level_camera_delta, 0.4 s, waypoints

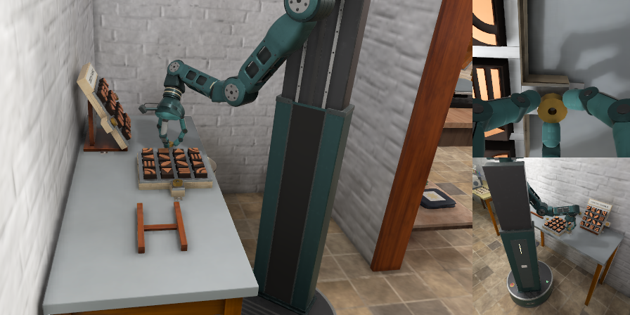R -179 586 1401, 0 100 0, 25 0 97, 26, tips 0 -21 152, 19 11 153, -19 11 153. Base. Camera 637, 4 41 91, 100 -9 0

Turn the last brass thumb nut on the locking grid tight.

R500501500500574500483t500509495i488493494m513492493 B500500500
